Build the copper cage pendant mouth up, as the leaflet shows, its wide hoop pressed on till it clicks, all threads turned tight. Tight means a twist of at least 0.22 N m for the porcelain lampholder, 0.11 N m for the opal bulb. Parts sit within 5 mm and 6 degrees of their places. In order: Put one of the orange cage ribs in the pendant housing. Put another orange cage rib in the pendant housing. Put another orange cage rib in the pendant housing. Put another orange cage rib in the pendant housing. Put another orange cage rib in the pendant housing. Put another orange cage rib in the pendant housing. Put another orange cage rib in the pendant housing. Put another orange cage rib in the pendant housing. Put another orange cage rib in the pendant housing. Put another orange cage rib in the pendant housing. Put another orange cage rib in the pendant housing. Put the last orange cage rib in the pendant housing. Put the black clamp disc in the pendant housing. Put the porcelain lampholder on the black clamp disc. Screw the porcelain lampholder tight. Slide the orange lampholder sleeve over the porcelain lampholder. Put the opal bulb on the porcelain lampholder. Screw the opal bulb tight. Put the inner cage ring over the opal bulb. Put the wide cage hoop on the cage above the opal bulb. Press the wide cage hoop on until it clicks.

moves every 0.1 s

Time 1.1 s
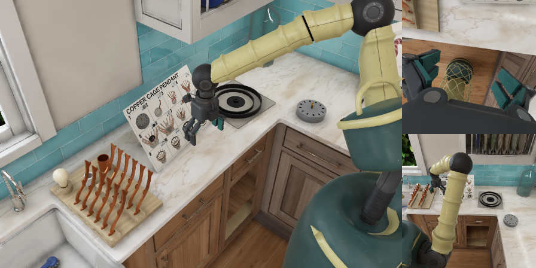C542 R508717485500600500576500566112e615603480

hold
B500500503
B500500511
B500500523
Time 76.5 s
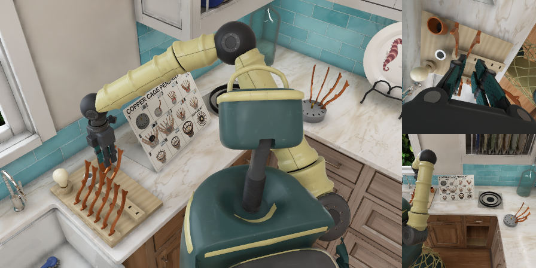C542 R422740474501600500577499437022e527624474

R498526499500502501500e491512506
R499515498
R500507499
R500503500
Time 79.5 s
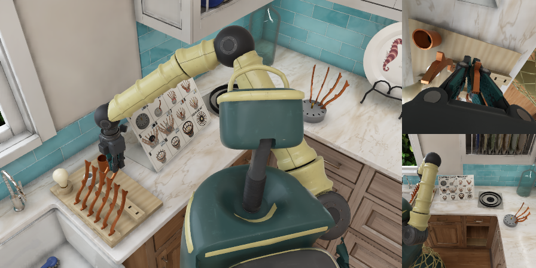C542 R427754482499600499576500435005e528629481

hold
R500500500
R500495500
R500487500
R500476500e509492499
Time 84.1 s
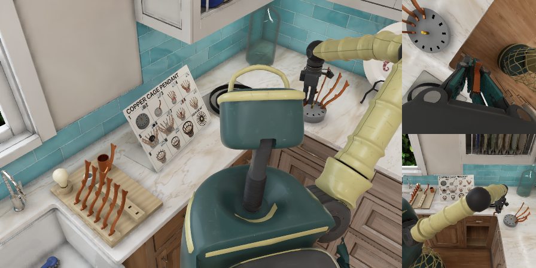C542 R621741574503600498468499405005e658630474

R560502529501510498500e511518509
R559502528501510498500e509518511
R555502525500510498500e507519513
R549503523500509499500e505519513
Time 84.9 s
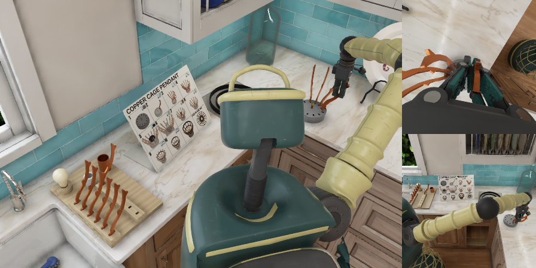C542 R663746594504600497446499416005e663645483

R501504501
R499500500500501500500
hold
hold
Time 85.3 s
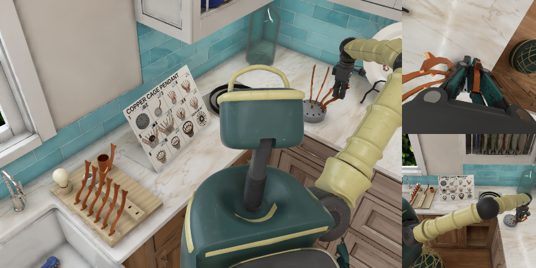C542 R663747595504600497445500417005e663645484

hold
hold
R499498499
R499497498
hold
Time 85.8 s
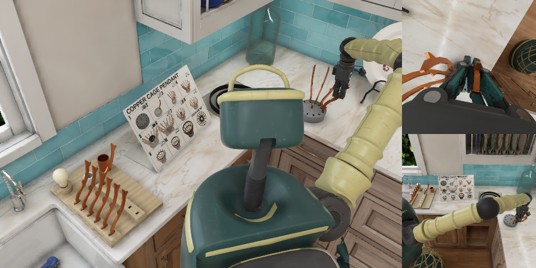C542 R663747594504600497445500417005e663645484

hold
hold
R499500500
R499501500
R499502500
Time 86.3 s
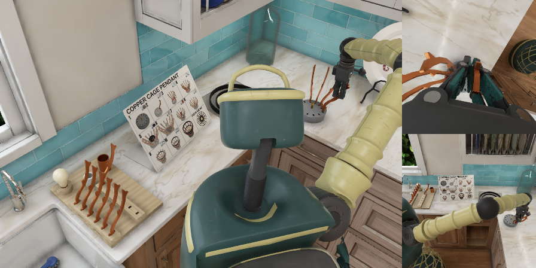C542 R663747595504600497445500417005e663645484

R499503500
R499504500
R499504499
R499504499
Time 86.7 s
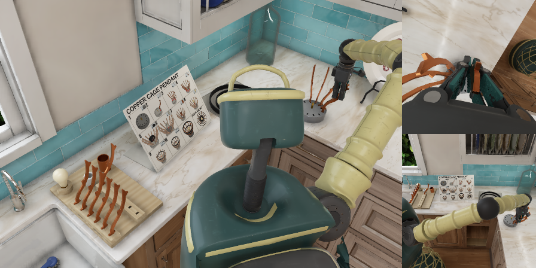C542 R663749595504600497445500417005e663646485

R499504499
R499504499
R499504500
R499504500
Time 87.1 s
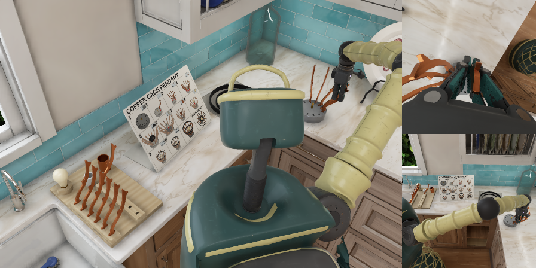C542 R663751595504600497445500417005e663646485

R499504499
R499504499
R499504499
R499504500
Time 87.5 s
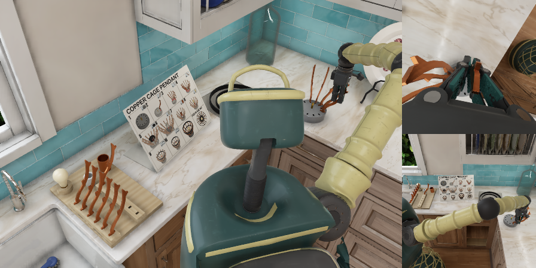C542 R663754595504600497445500417005e663647486

hold
hold
R499500500500500500528
hold
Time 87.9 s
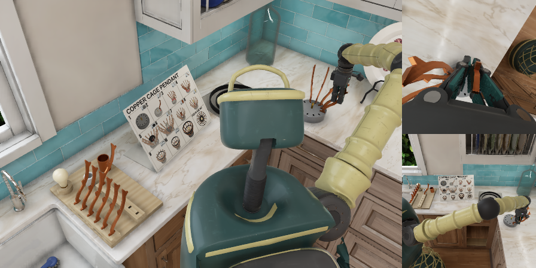C542 R663754595504600497445500417012e663647486

hold
hold
hold
hold
R494496501501498500500
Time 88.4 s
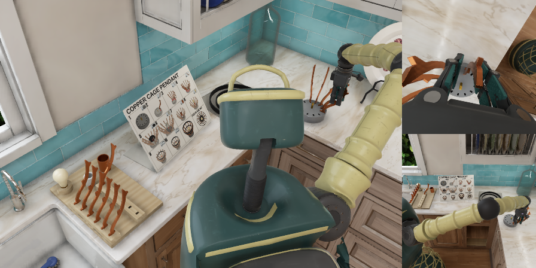C542 R663754595504600497445500417034e663648486

R488492504501496500500e498498500
R477486506500494500500e493496503
R466482506500492500500e488491504
R453479501500490500500e485484501
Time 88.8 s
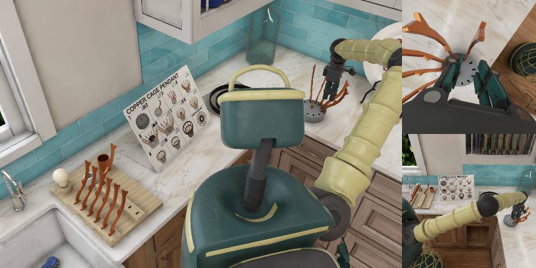C542 R651749597504600498454500411034e660645487

R444479493500489500488e484480497
R440480486500489500500e484478494
R439483481500489500500e485479492
R439485479500490501500e486479492
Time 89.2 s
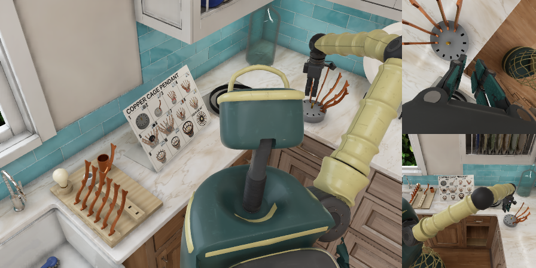C542 R626741590505600499469501405022e653636485

R439487478500490501500e485480493
R440488476500490501500e484481494
R440488475499490501500e483483494
R440488474499491501500e482483495
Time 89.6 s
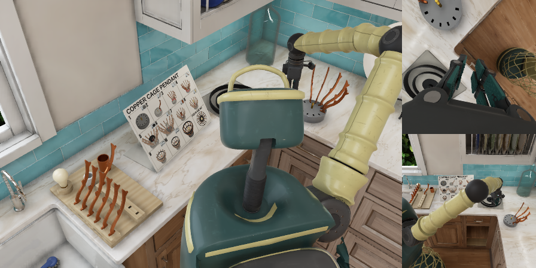C542 R603736581505600500482501402022e645627481

R441489474499491501500e481484495
R441489473500491501500e481485496
R441490473500491501500e480486497
R441490472500491501500e478486498
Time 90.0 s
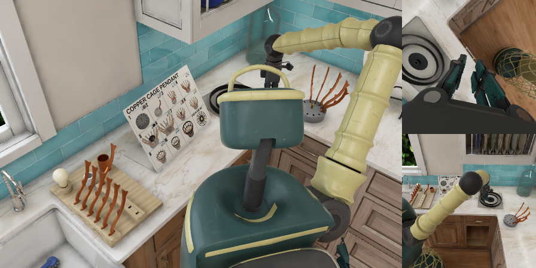C542 R575731567504600501497501400022e636620479

R441491472499491501500e477488498
R441491472499491501500e476489499
R442491472499491501500e475489499
R442490472500491501500e473489500
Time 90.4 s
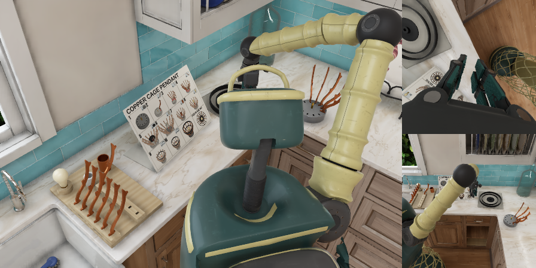C542 R550728554504600501511500401022e625614478

R441491472500491501500e472490500
R441492472499491501500e471491501
R442492472499491501500e470493501
R442492471499491502500e469493500
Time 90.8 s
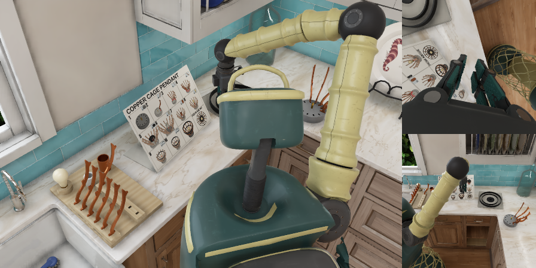C542 R526724541503600501524500403022e611610478

R441492471500491502500e467494500
R441493471500491501500e466495501
R441494471499491501500e465497502
R441494472499491501500e464498501
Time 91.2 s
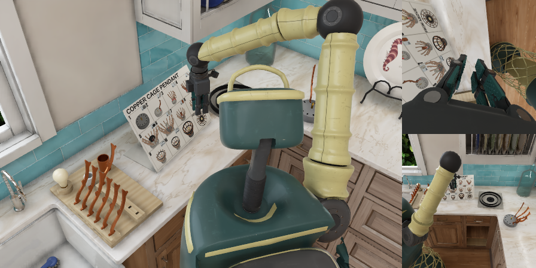C542 R501721528503600501537500407022e596607477

R442493471500491501500e463499500
R442494471500491501500e462500500
R441495471499492501500e461502500
R441496471499492501500e460504500
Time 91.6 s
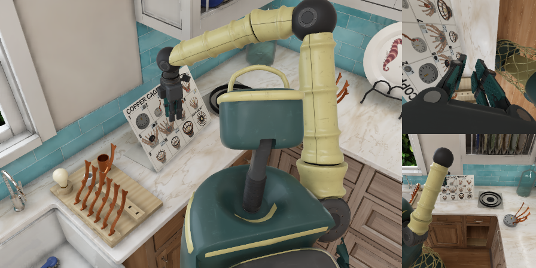C542 R476719515502600501549500413022e578607477

R441497472500491501500e459505499
R441497471500491502500e458506498
R441499470499491502500e457508498
R442501471499491501500e456510497
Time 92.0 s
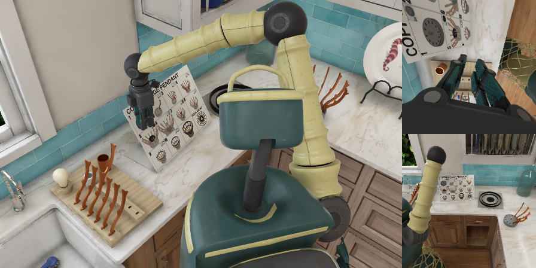C542 R451718501501600501560500420022e559609475

R442503472500491501500e455512496
R442506471500491501500e454515496
R443510471500491501500e454518496
R448518474500492501500e455520497
